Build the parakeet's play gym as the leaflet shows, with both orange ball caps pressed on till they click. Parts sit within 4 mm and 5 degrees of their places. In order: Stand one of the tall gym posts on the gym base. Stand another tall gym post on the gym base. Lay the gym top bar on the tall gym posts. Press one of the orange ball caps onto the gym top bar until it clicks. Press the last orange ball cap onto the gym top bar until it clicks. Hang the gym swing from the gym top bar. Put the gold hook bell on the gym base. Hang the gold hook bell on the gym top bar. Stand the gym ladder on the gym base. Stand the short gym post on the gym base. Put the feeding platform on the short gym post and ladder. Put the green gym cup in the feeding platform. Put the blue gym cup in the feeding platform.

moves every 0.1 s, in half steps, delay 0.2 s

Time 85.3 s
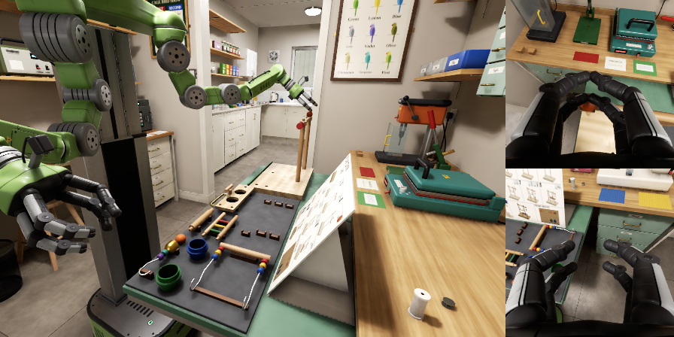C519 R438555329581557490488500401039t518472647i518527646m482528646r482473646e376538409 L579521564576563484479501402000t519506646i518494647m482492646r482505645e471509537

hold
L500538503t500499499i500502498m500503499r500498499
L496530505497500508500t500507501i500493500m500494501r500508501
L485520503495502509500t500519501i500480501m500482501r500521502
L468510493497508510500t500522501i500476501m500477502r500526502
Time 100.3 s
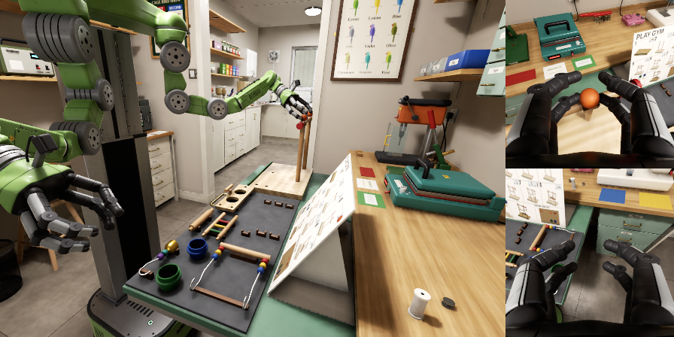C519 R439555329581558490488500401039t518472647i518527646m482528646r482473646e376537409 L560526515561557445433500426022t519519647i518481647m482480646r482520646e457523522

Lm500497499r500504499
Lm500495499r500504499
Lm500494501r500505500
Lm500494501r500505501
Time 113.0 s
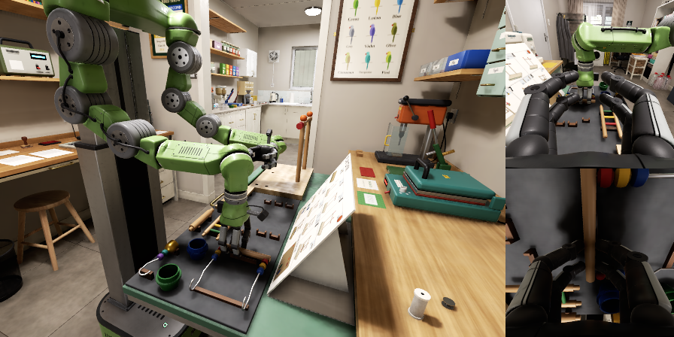C519 R490607384500600500465500406011t518487646i518514646m482514646r482487646e417535406 L505559438466499406406499534030t519523647i518477647m482477647r482523646e452540503

Ri500477489
Rr500521490
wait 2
R499492502
R499482502
R499466502
R499450504501498498500
R503438515502496494500
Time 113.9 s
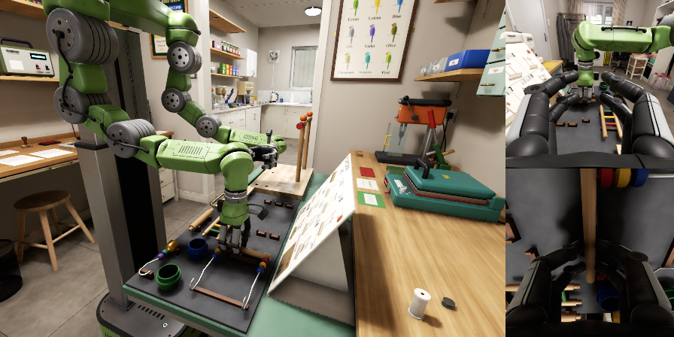C519 R490605384500600500465500406010t518488646i518514646m482513646r482487646e416534407 L505559438466499406406499534030t519523647i518477647m482477647r482523646e452540503

R508434529506492489500
R513442545511484483500
R519450557513480477500
R519458560514478473500
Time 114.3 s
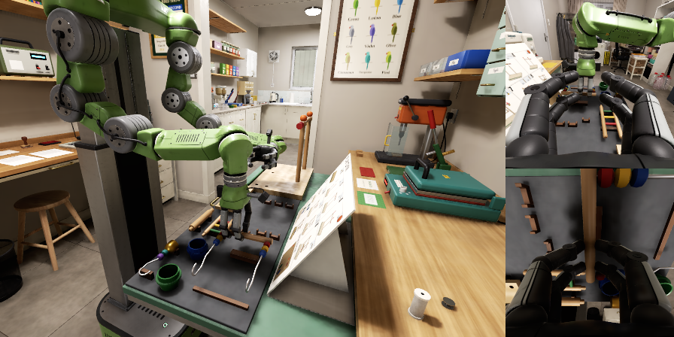C519 R492592389506600503469504405010t518488646i518514646m482513646r482487646e413531408 L505559438466499406406499534030t519523647i518477647m482477647r482523646e452540503

R519464557515476471500
R516472555516476472500e472516506 Le500498500
R515474549515476471500
R513478543515476471500
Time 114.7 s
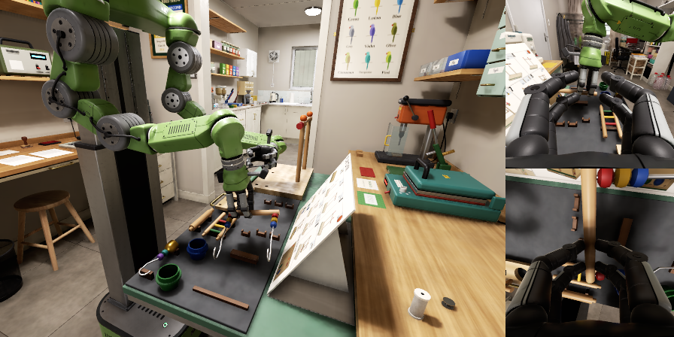C519 R497584401524596514487518402010t518488646i518514646m482513646r482487646e407532410 L505559438466499406406499534030t519523647i518477647m482477647r482523646e452540503

R511480539515476471500
R508484536515476471500
R506486532515476471500
R505488529515478471500
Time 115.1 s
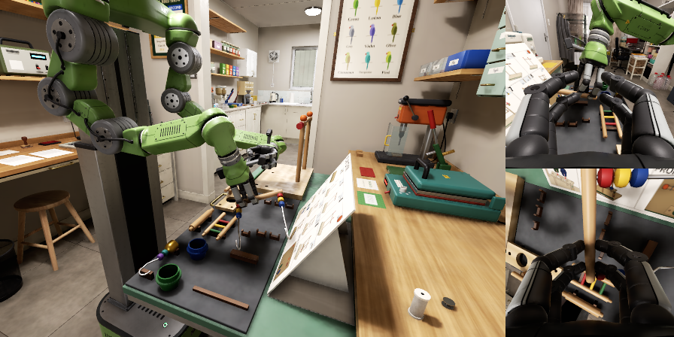C519 R500580410539587529509528404010t518488646i518514646m482513646r482487646e401535411 L505559438466499406406499534030t519523647i518477647m482477647r482523646e452540503

R506490525515478471500
R504492521513476470500
R503494520513476470500
R501494518515478471500
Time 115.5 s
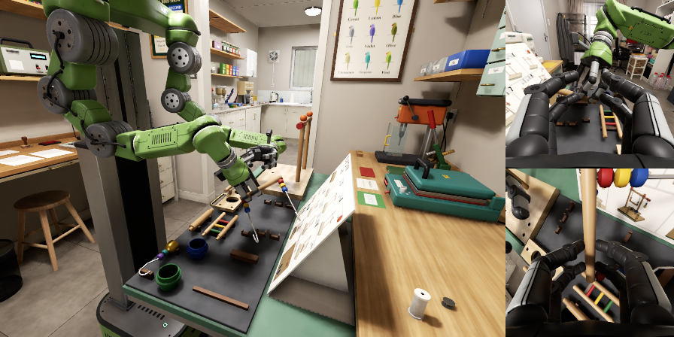C519 R502577417549575545531533411010t518488646i518514646m482513646r482487646e398538412 L505559438466499406406499534030t519523647i518477647m482477647r482523646e452540503

R499494514515478471500
R499496512515476471500
R500498510513476470500
R500498507513478470500
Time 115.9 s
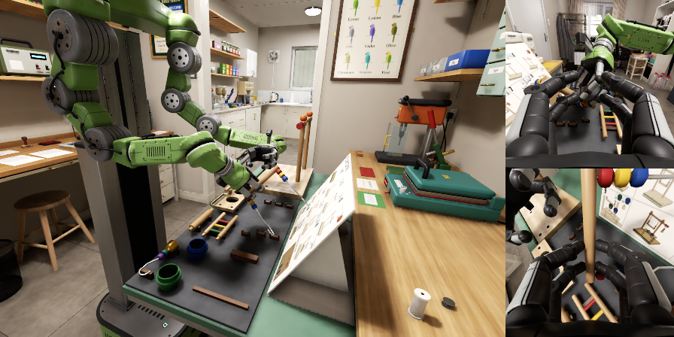C519 R503576421555558560552532421010t518488646i518514646m482513646r482487646e397541412 L505559438466499406406499534030t519523647i518477647m482477647r482523646e452540503

R495498506515478471500
R495496504515476471500
R495496504515476471500
R494496501515478471500
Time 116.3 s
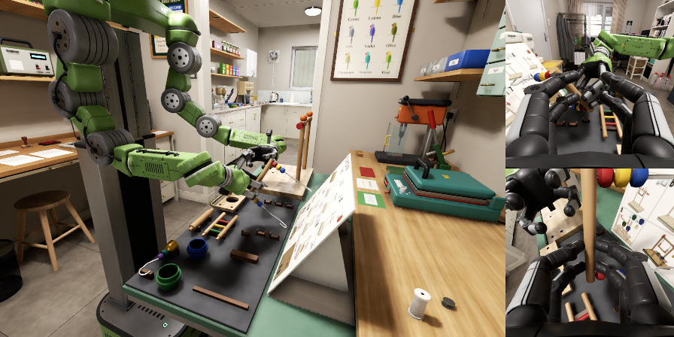C519 R503575423554540574570527434010t518488646i518514646m482513646r482487646e400544410 L505559438466499406406499534030t519523647i518477647m482477647r482523646e452540503

R493498500515478471500
R494496498515478471500
R492496497515478471500
R492496494515478471500
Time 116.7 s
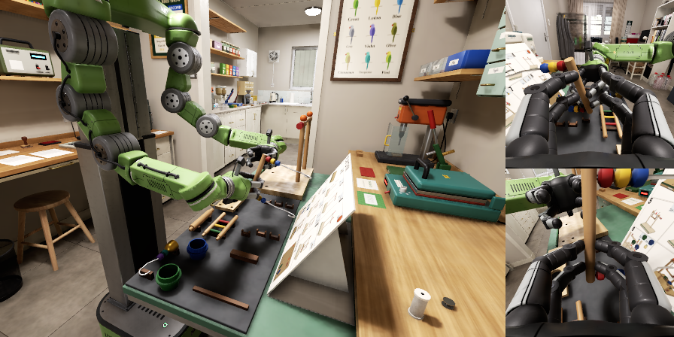C519 R502574423548521585584516449010t518488646i518514646m482513646r482487646e406545406 L505559438466499406406499534030t519523647i518477647m482477647r482523646e452540503

R492494494512480474500
R495494496510486480500
R496496499507492488500
R496498499503494492500
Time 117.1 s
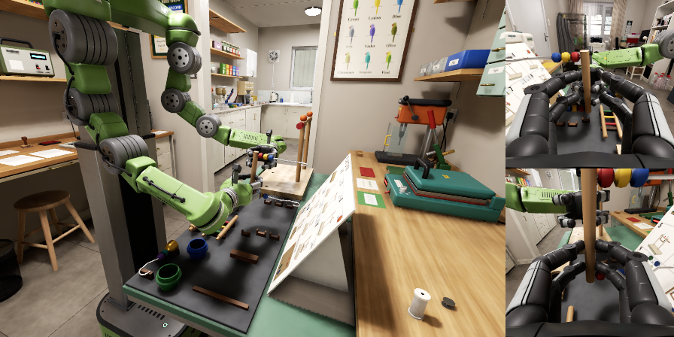C519 R500572422537504593593503463010t518488646i518514646m482513646r482487646e414545401 L505559438466499406406499534030t519523647i518477647m482477647r482523646e452540503

hold
R497498500500500500500
R499498502
hold
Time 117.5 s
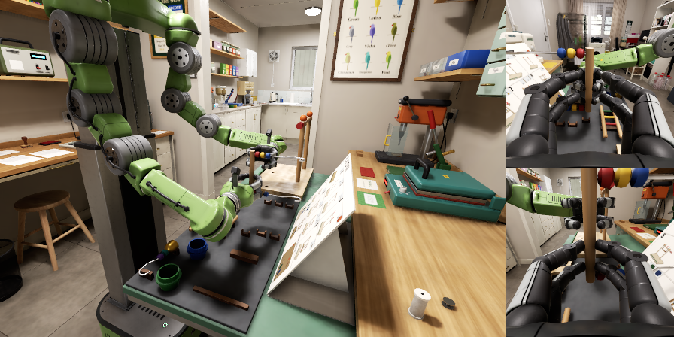C519 R500572422534500594594500466010t518488646i518514646m482513646r482487646e416545400 L505559438466499406406499534030t519523647i518477647m482477647r482523646e452540503

Re505488496 L498498499e504490498
L495498494
L492498484501498498500
L486500472503496500500
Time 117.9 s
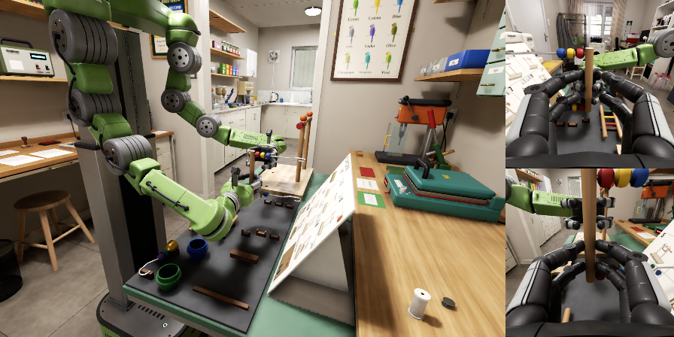C519 R500572422535500594594500465010t518488646i518514646m482513646r482487646e416543399 L505559437466499406406499534030t519523647i518477647m482477647r482523646e452538503

L484496462504494498500
Rt500514494i500477488 L482498461
L484498465501496498500
L489500471
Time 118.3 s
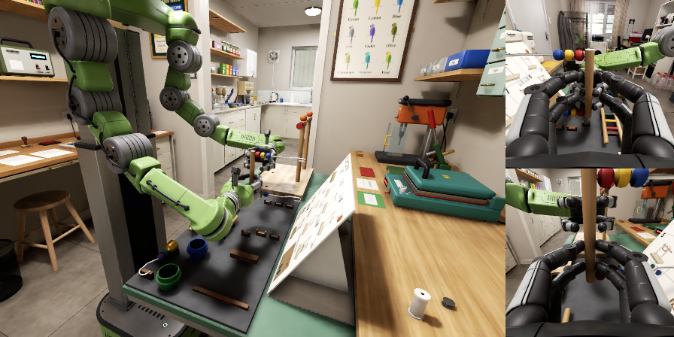C519 R500572422535500594594500465010t518488646i518514646m482513646r482487646e416544399 L503559430469502405405500531030t519523647i518477647m482477647r482523646e448539502

L491500475
L492498481
L494498488
hold
